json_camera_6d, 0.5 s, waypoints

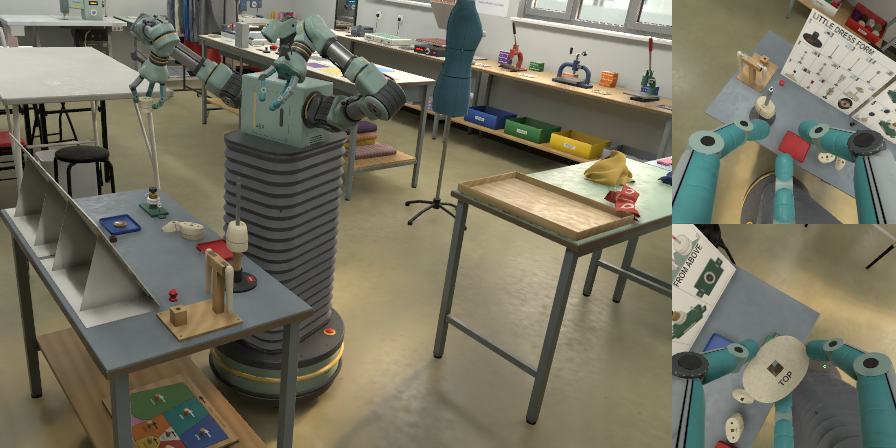R -632 -416 2158, -40 71 58, 77 -8 63, 51, tips 0 -35 147, 28 16 146, -30 16 146. L -177 -334 1765, -47 86 -18, -83 -50 -25, 32, tips 0 24 146, 21 -12 146, -21 -12 146. Base. Camera 882, 8 -92 -38
{"right": {"position": [-0.632, -0.416, 2.158], "rotation": [-0.490, -0.701, 0.518, 0.774, -0.076, 0.629], "gripper": 0.051, "thumb": [0.000, -0.035, 0.147], "index": [0.028, 0.016, 0.146], "middle": [-0.030, 0.016, 0.146]}, "left": {"position": [-0.177, -0.334, 1.765], "rotation": [0.300, -0.029, -0.953, -0.828, -0.503, -0.246], "gripper": 0.032, "thumb": [0.000, 0.024, 0.146], "index": [0.021, -0.012, 0.146], "middle": [-0.021, -0.012, 0.146]}, "base": [0.000, 0.000, 0.000]}

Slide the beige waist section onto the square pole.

{"right": {"position": [-0.631, -0.416, 2.156], "rotation": [-0.490, -0.701, 0.518, 0.774, -0.077, 0.629], "gripper": 0.036, "thumb": [0.000, -0.028, 0.145], "index": [0.022, 0.011, 0.144], "middle": [-0.023, 0.011, 0.144]}, "left": {"position": [-0.176, -0.333, 1.764], "rotation": [0.300, -0.029, -0.954, -0.829, -0.503, -0.245], "gripper": 0.032, "thumb": [0.000, 0.025, 0.146], "index": [0.021, -0.011, 0.147], "middle": [-0.020, -0.011, 0.147]}, "base": [0.017, 0.113, 0.012]}
